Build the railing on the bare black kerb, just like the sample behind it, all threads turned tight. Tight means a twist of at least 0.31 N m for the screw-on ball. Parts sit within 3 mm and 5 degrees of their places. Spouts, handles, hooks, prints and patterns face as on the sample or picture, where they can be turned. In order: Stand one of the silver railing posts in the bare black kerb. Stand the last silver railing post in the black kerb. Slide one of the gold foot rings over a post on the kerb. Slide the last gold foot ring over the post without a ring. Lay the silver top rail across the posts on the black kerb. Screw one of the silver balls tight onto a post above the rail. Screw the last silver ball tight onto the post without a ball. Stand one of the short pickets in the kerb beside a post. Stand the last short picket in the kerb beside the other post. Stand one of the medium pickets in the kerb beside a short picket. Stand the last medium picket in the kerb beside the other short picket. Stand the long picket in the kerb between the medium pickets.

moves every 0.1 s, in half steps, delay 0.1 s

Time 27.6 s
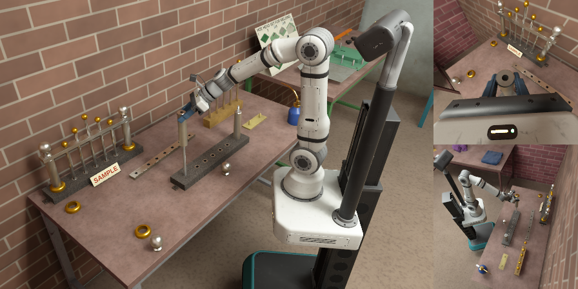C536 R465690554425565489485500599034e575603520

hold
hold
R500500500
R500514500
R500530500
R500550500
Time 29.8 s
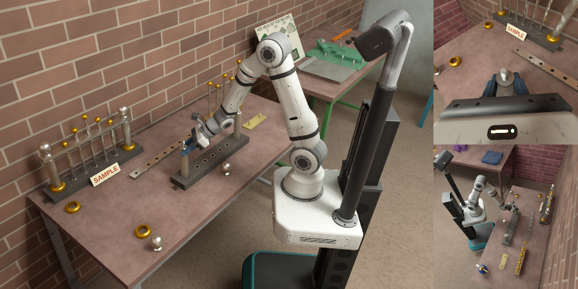C536 R465731554425565489486500599034e547612537

hold
hold
hold
R501500502
hold
hold
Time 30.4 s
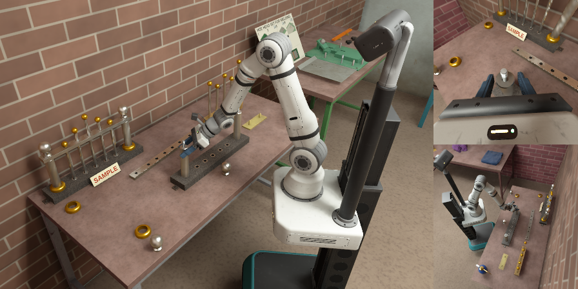C536 R465731554425565489485500599052e547612537

R500500500
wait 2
R500486500500498500526
R500470497
R499442491500494500500
R493424480500488500500
R482426461502484499500
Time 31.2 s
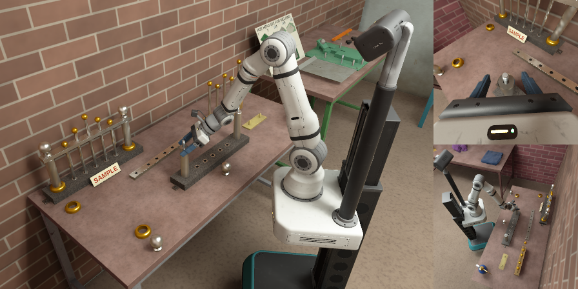C536 R464725554425565487483500599074e552610535

R472446441500484500500
R463482421500484500500
R460512410500484500500
R460536406500484500500
R459548409500484500500
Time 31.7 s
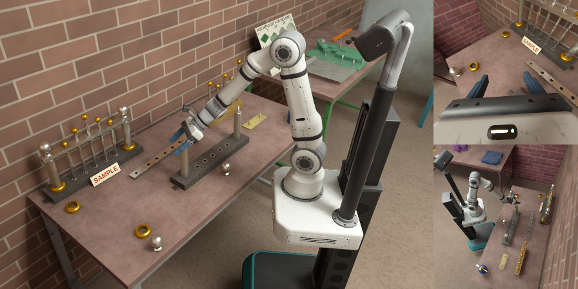C536 R457716538428565478470500595078e555607527

R462552412500482500500
R462554412500482500500
R463554411498482501500
R462554412498484501500
R463554414500484500500
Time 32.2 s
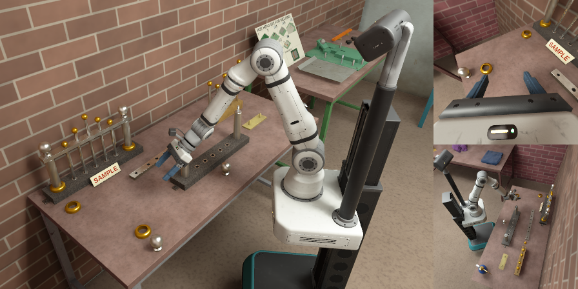C536 R447729515432565467456500590078e538614524

R463554414500482500500
R464554412500482500500
R465556417500484500500
R468558424500484500500
R472558434498486501500
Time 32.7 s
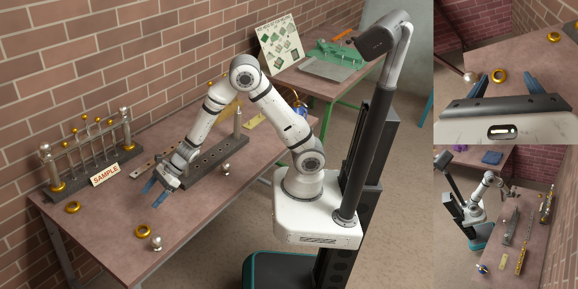C536 R437743493438566457443500582078e521625516

R482548454498488501500
R491534474
R497516492500496500500
hold
hold
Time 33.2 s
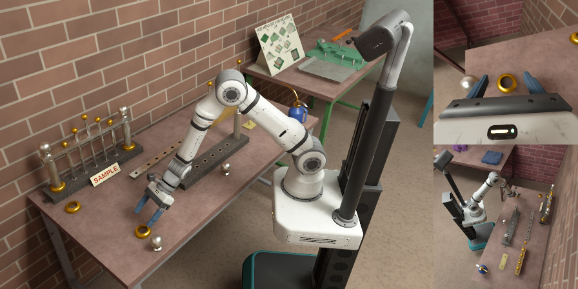C536 R433754482442565452436500577078e511634512

hold
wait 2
R498508497
R494520492
R492538489
R493548490
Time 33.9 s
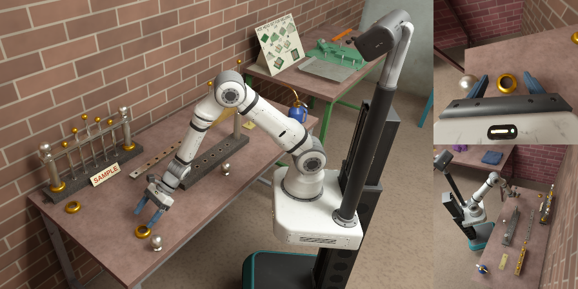C536 R432756482442565452436500577078e510636511

R497550495
R499546498
R500534500
R500522500
R500510500
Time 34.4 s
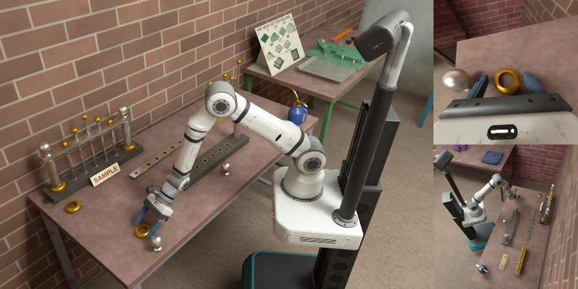C536 R431767480442565452436500577078e503644510

hold
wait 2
R501498502500500500460
R501500502500500500460
R500500500500500500460
R500500500500500500460
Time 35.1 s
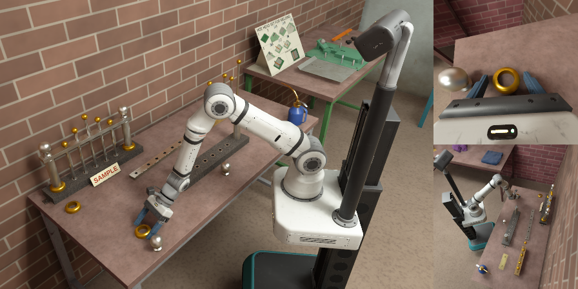C536 R431768480442565452436500577075e502645510

R500498500500500500460
R500498500500500500490
R500500500500500500490
R500500500500500500490
hold
